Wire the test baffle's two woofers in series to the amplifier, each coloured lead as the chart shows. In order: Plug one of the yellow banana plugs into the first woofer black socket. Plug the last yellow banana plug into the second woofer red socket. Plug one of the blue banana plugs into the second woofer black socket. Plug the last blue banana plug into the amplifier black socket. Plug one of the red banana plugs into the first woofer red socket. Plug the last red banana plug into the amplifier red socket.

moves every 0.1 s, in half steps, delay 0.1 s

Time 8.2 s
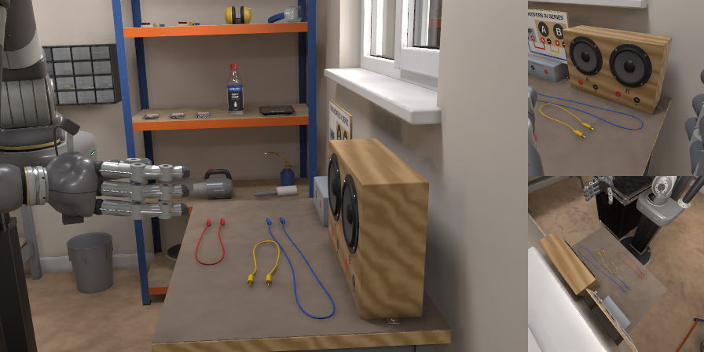C515 R450557466586509549549503413152t500408676i530590678m500590678r470590678e395458466

hold
Ri500503499r500503499
Ri500513494r500513494
Ri500520490r500520490
Ri500528483r500528483
Ri500521485r500521485
Ri500511491r500511491
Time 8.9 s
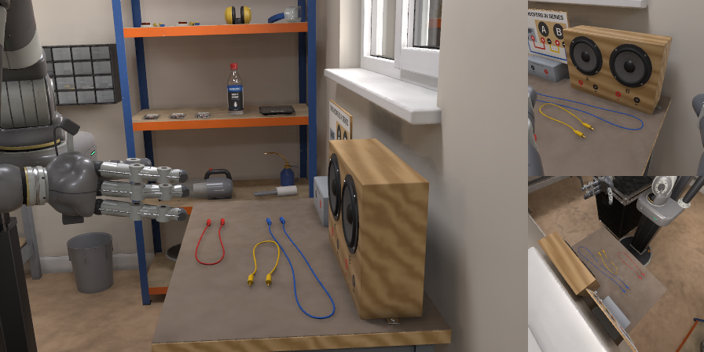C515 R450557466586509549549503413152t500407676i530619662m500590678r470619662e395458466

Ri500505496r500505496
hold
Rt500501500i500507494m500499500r500507494
Rt500509500m500491500
R502502501t500512500m500488500
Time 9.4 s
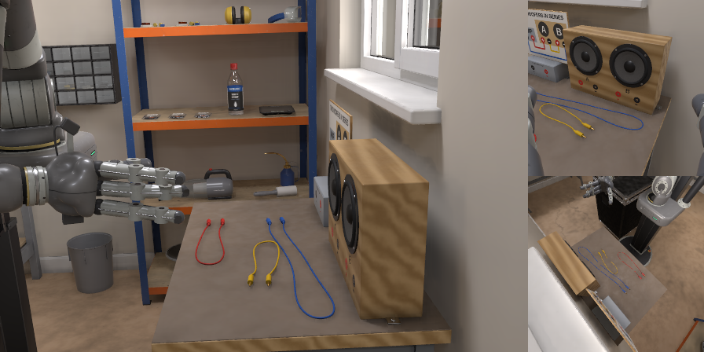C515 R450557466586509550549503413152t500410676i530623658m500587679r470623658e395458466

R502502504t500511499m500489499
Rt500509499m500490499
R500500500t500507500m500489500
Rt500507500m500488500
Rt500507500m500488500
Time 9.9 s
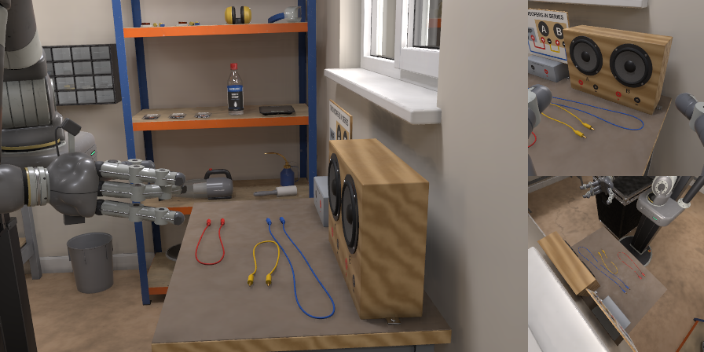C515 R451557466586509550549503413119t500425676i530625657m500568678r470625657e395458466

Rt500507500m500488500
R502502501t500508500m500488500
R505504504500498503500t500508499m500488500
R507508507499498504500t500509499m500488497
R510512510498498506500t500509500m500488492
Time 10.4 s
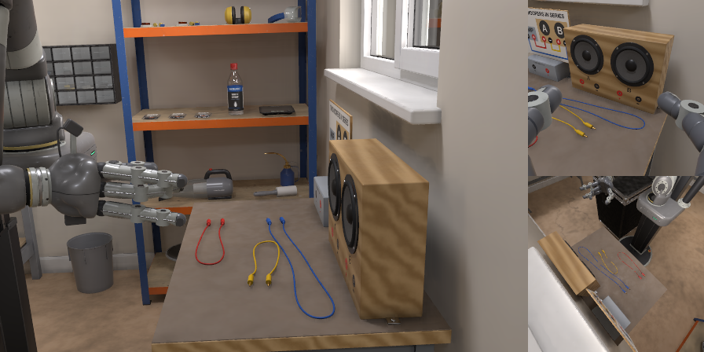C515 R451558467586511550550504414090t500436676i530625657m500549677r470625657e396458466

R512514511500496507500t500509500m500487486
R515518513500496510500t500510500m500488485e513498507
R518522516499496512500t500510500m500489490e513498509
R520524517498494513500t500510497m500490496e521498512
R522526518497494515500t500512490m500489499e524498515
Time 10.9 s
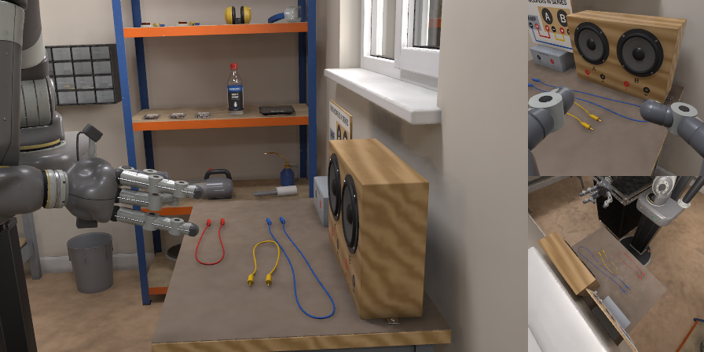C515 R456564471582519554554508416057t500449675i530625657m500530660r470625657e401458468

R523530519497496515500t500512486m500489500e526496519
R524532522497496518500t500513485m500495500e529498521
R525536523496496519500t500511490m500496500e530496524
R528538523495496521500t500508495e531496525
R527540524494496523500t500506499m500498500e532496528
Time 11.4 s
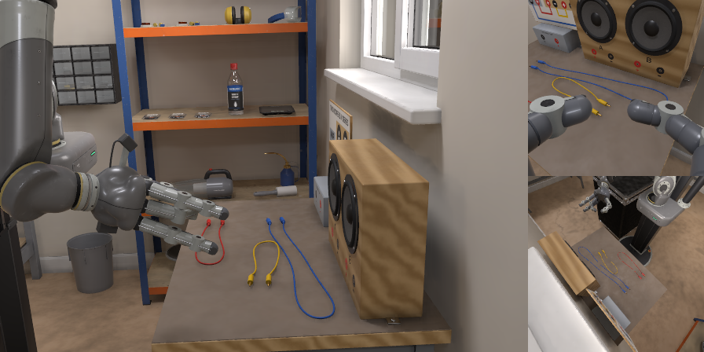C515 R463574477575534557555516418028t500468657i530625657m500520660r470625657e409459473

R530542524492498524500t500505501e532494531
R530542524492500524500t500508501
R528544523491500526500t500506500
R528546523491502526500t500505500e533496539
R530544524488504526500t500500499m500499500e529494541
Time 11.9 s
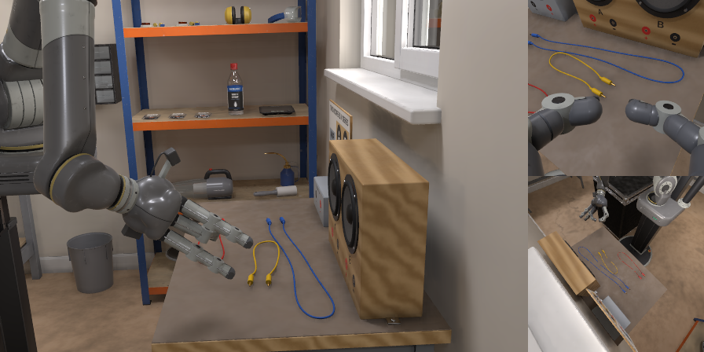C515 R471587483564553555552523418019t500476658i530625657m500519660r470625657e419458482

R529544521487506525500t500501499i500499501m500496498r500499501e532494545
R528544520487506525500t500503500i500500499m500499500r500500499e532496548
R526542519486508527500t500502500i500499501m500498499r500499501e530496551
R527540517484510525500t500502501i500501499m500502501r500501499e527494554
R527536517482512524500t500501500i500504497r500504497e526494556
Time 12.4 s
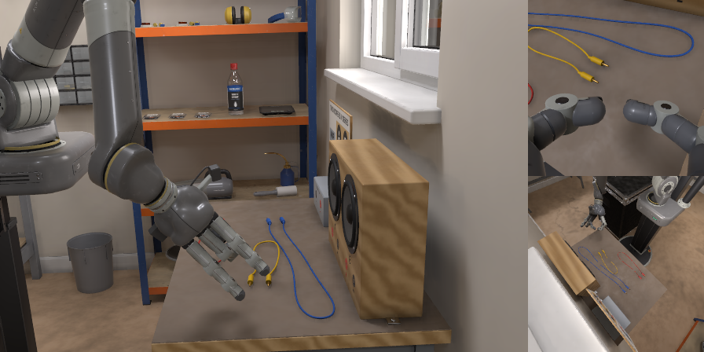C515 R478600488552573544540525412015t500478658i530622659m500517659r470622659e428458494

R525534516484514523500i500502498r500502498
R524532515482516522500
R524528515480518520500
R522524514480518518500
R521520512478520516500
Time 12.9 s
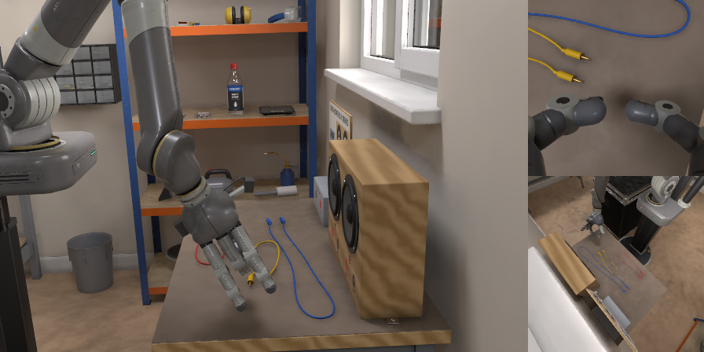C515 R485609492541588524522517404016t500479658i530624657m500518660r470624657e435458510

R519516511479522515500
R518510513479522512500e505496558
R515508513477524511500e503496557
R515504513477526508500
R515498513478528506500
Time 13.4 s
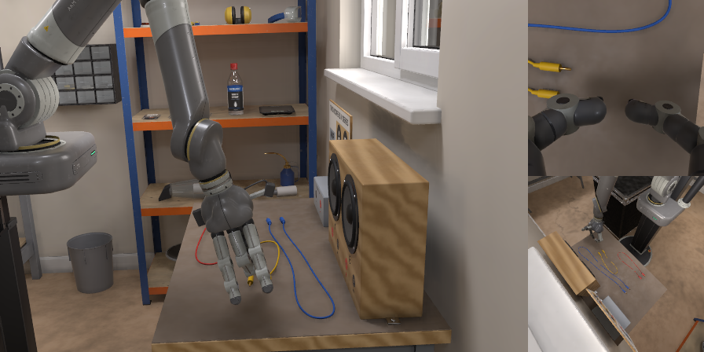C515 R489612495532595498498499400016t500479658i530624657m500518660r470624657e437457525

R514494515480530503500
R514490518483534500500
R514488522482536497500
R513486527484536495500
R511484533486536495500e489500549
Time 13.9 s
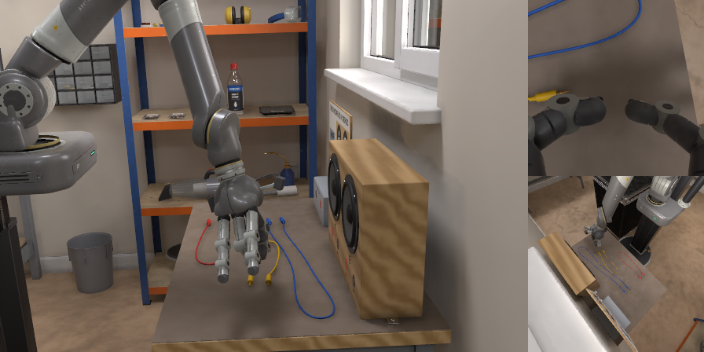C515 R493610499528592473466483407016t500479658i530624657m500518660r470624657e436458542

R506482536489538492500e487500542
R501482540491538491500e486500547
R497484545493538490500e486502547
R494486545494536491500e487502542
R490486545496532492500e487502538
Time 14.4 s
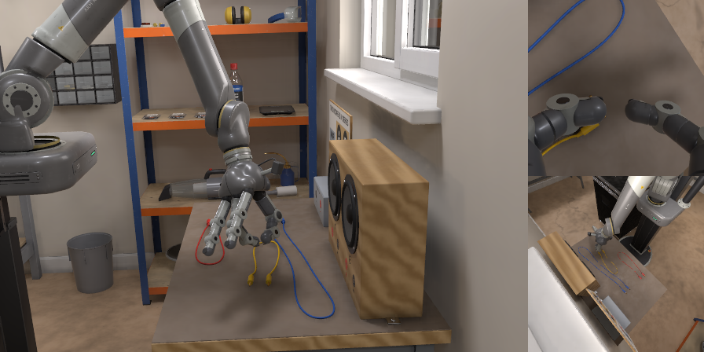C515 R492605510522588457434482427016t500479658i530624657m500518660r470624657e432457553

R486488544496530492500e487500535
R486490544496528492500
R484490543497526493500
R483490537496524495500
R481492533496520495500
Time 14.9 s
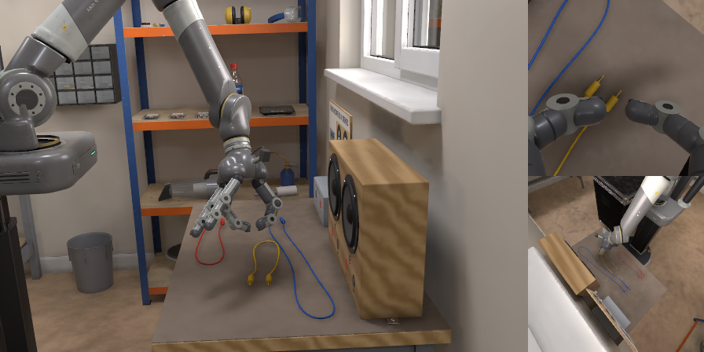C515 R488601522516585449416485448016t500479658i530624657m500518660r470624657e428457562

R482494531498518496500
R486494527500516497500
R489496522498512499500
R489496519498510499500
R489498515498508499500
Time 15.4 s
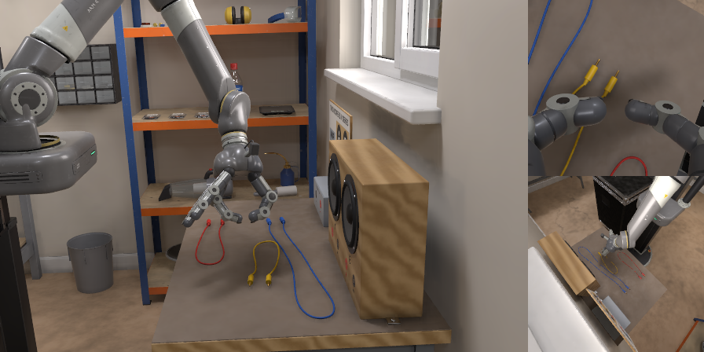C515 R484600529512583446409487461016t500479658i530624657m500518660r470624657e425457566

R494498508
R498500503500502500500
hold
hold
R510510500498504499500e515512496
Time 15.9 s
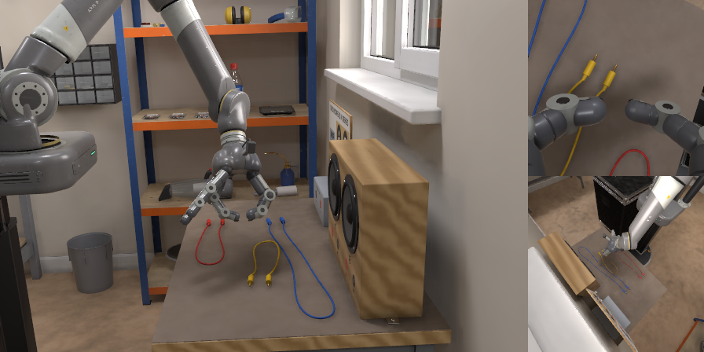C515 R483600530511583446408488463016t500479658i530624657m500518660r470624657e425457567

R520520500496510499500e534526495
R529526501491518499500e546538498
R532528503490524497500e550548502
R532532503490528497500e553558502
R533534502488530496500e554564500
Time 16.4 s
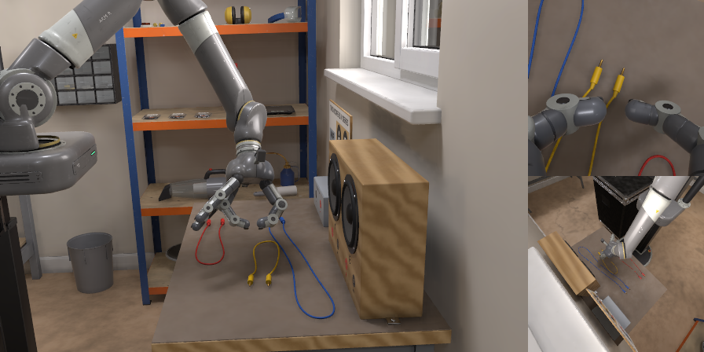C515 R490607531501579438402487482016t500479658i530624657m500518660r470624657e437469566

R532532501488528496500e552564496
R530530502490526500500e549560491
R526526502493518500500e542552483
R523522499496512499500e531538481
R513512499e518522488
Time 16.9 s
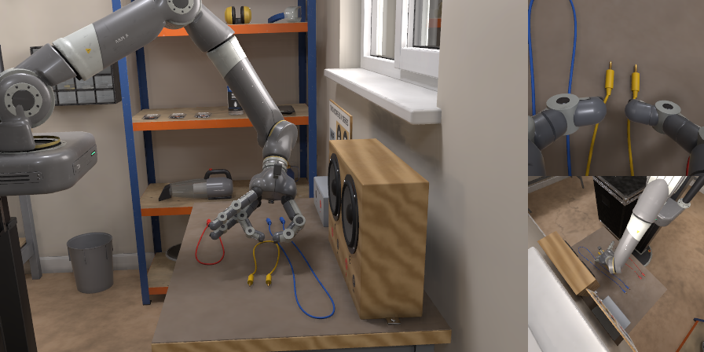C515 R498614531488573433401487505016t500479658i530624657m500518660r470624657e449484563

Re505506496
hold
hold
R498512489498500499500e509506487
R496526478e518512471
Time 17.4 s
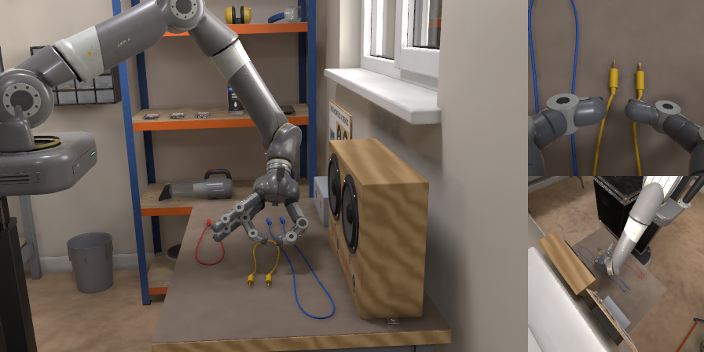C515 R498616530488572432401488505016t500479658i530624657m500518660r470624657e451486562

R492540470500498500500e524518460
R492546467e527524453
R494542471e525526459
R496536478e518522476
R498530486e510518490
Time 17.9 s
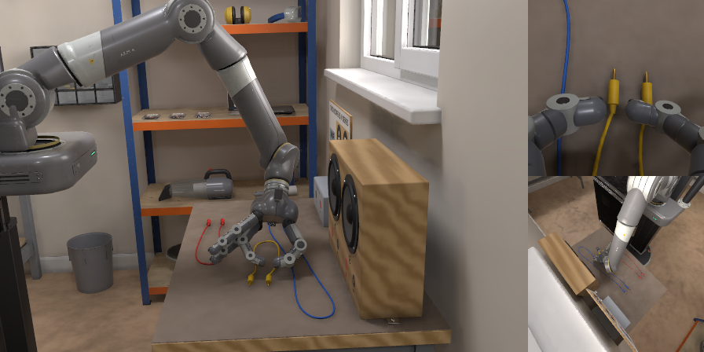C515 R496627522488572432401488504016t500479658i530624657m500518660r470624657e457492552

R497526490
R499520494
R500518497
hold
Rt500499502
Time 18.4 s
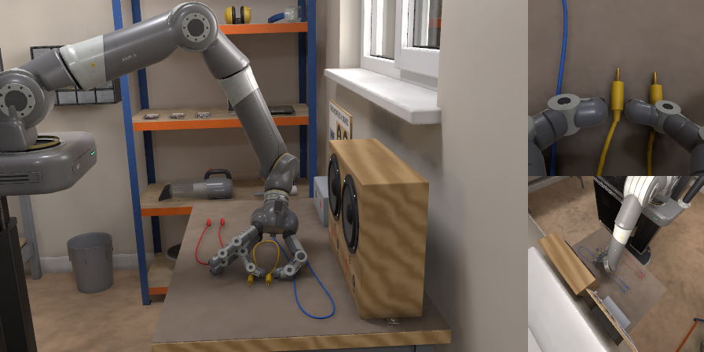C515 R497631521489572432401488504014t500480656i530624657m500518660r470625656e459495551

hold
R494510501t500498503
Rt500502503m500496500
Rt500503502m500495500
Rm500495500
Rt500503501m500495500
Rm500495500
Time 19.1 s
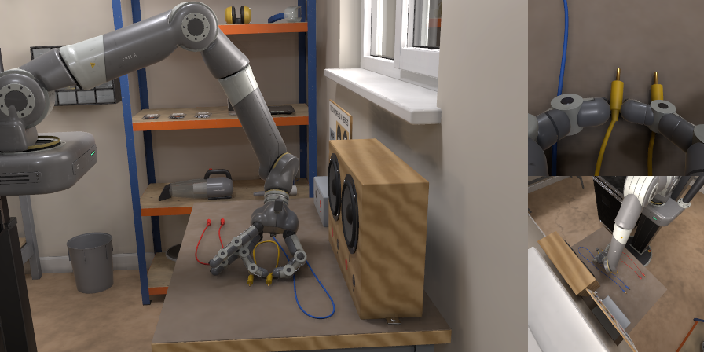C515 R497631521489573432401489504006t500483657i530624657m500513660r470625656e458495551

Rt500502501m500500499
Rt500501500i500499501m500495497r500498502
Rt500506497i500494505m500487492r500494505
Rt500511494i500493506m500479487r500493506
Rt500512493i500492506m500478485r500493506
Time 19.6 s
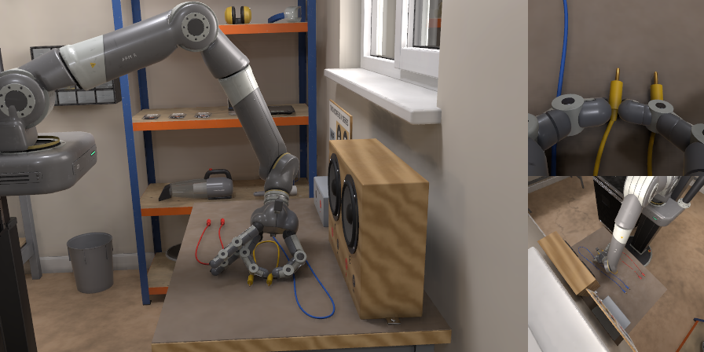C515 R497631521489573432401488504005t500483656i530620661m500512660r470624658e459495551

Rt500513493i500492506m500477485r500493506
Ri500492506r500493506
Ri500492505r500493506
Ri500492505r500492506
Ri500492505
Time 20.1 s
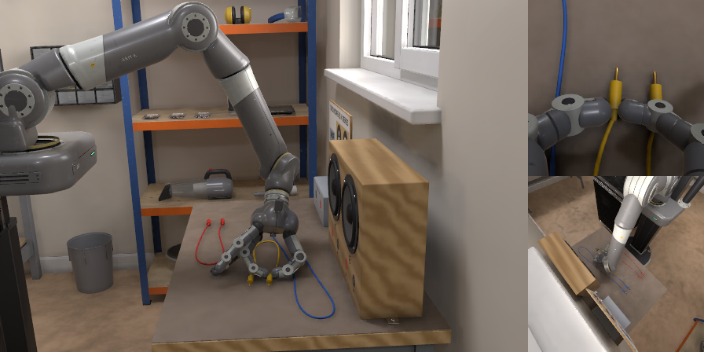C515 R496631521488573432401488504005t500484656i530608670m500512660r470622659e459495551

Ri500492505
Ri500492504r500492506
Ri500509494r500505495
Ri500513492r500508492
Ri500513492r500509492
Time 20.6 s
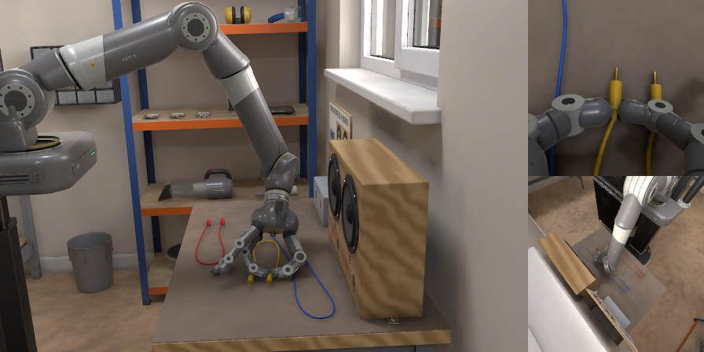C515 R496631521488573432401488504005t500484656i530608669m500512660r470625656e459495551

Ri500513491r500504497
Ri500512490r500499501
Ri500510491r500496504
hold
hold
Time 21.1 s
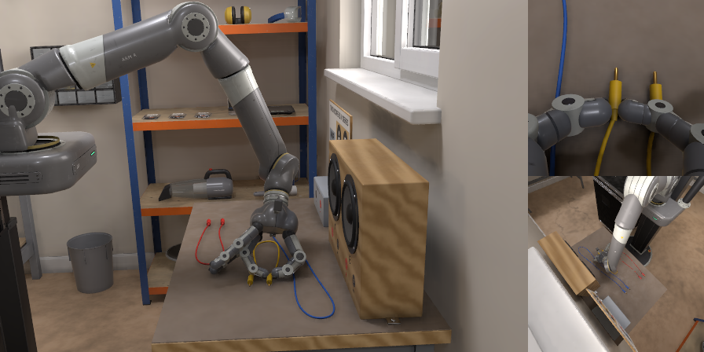C515 R496631521489572432401489504005t500484656i530620661m500512660r470627655e458495551

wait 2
R496494499
R497476500500498500500
R499460502501488498500
R501456506503476500500
R501466506506470499500
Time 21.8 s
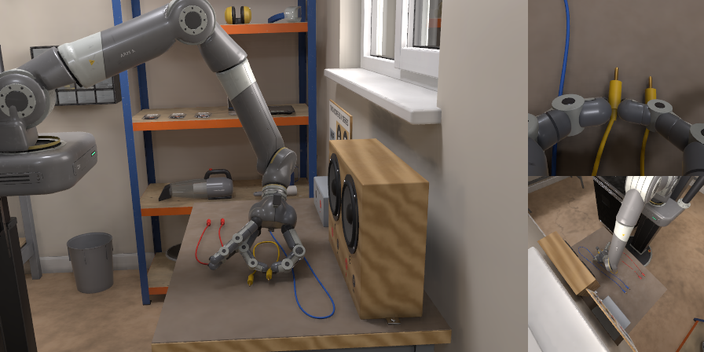C515 R496625521494573432401489497004t500483657i530620661m500512660r470627655e455487551

R502476504510468500500
R504480505514468501500
R504482508516470502500
R506484509516470502500
R507486510516470505500
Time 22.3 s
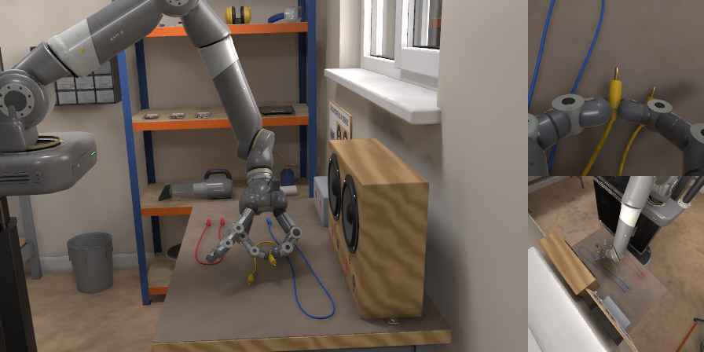C515 R498619524513581442406491467004t500483657i530620661m500511660r470627655e448473546

R508488513516468505500
R509492514516468505500
R511494515512468504500
R514496518509466504500
R515500521506466502500
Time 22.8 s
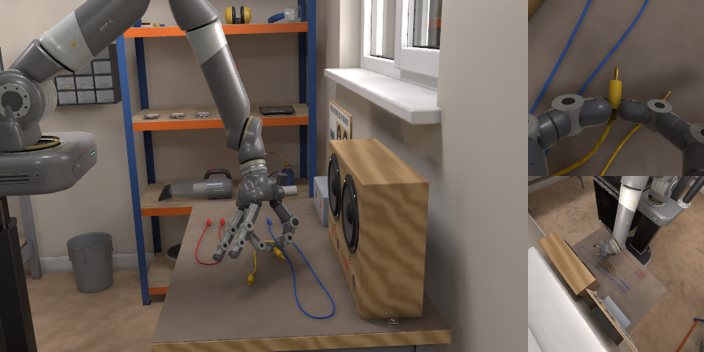C515 R501617528524588459422493438004t500483657i530620661m500511660r470627655e445467537

R516500519504466498500e497494490
R515502521499466494500e498496499
R516502519497466490500
R517504517497468488500
R518504516497468488500
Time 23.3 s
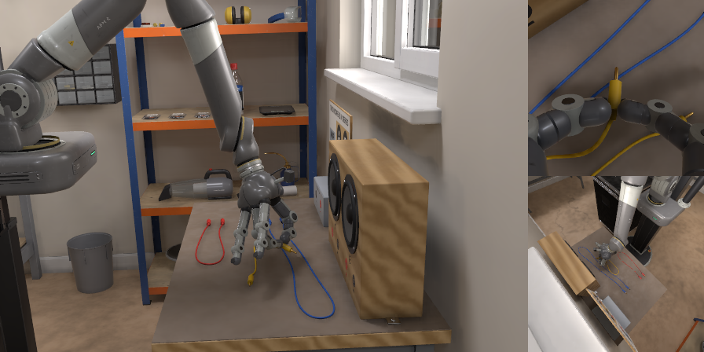C515 R506617534540587470446495416004t500483657i530620661m500511660r470627655e444466538

R519504511495468486500
R519504508495470484500
R520504510498468482500
R520504507500468483500
R521504505501468486500
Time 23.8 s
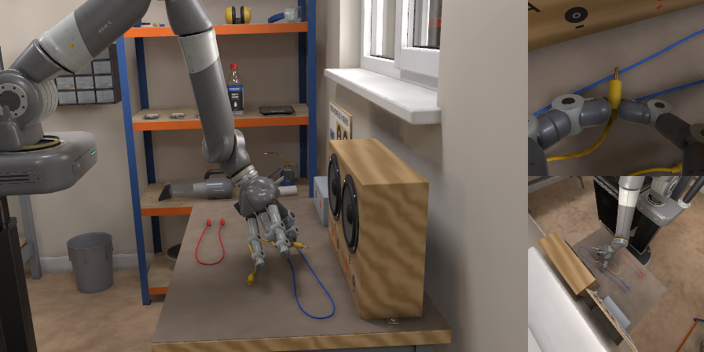C515 R511618537559579481473497404004t500483657i530620661m500511660r470627655e448470530

R522506504502468487500
R526506504503468490500
R533506502503472492500
R536506501502482497500
R534504500501492498500
